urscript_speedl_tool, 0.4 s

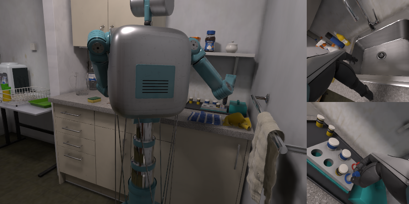R 566 336 1402, -1 100 0, 37 0 93, 13, tips 16 32 124, 21 61 125, 4 60 126. L -98 270 1378, 0 100 0, 26 0 -96, 96, tips 15 12 123, 21 -106 124, 4 -106 125. Base. Camera 706, 1 25 97, 100 -5 0

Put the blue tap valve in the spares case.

speedl(in_tool([-0.001, 0.000, 0.026, 0.00, 0.00, 0.00]), a=5) # right
rq_move(255) # right
set_thumb([0.000, 0.000, 0.000]) # right
set_index([0.000, 0.000, 0.000]) # right
set_middle([0.000, 0.000, 0.000]) # right
speedl(in_tool([0.000, 0.000, 0.000, 0.00, 0.00, 0.00]), a=5) # left
rq_move(0) # left
set_thumb([0.000, 0.000, 0.000]) # left
set_index([0.000, 0.000, 0.000]) # left
set_middle([0.000, 0.000, 0.000]) # left
set_base([0.000, 0.000, 0.000])
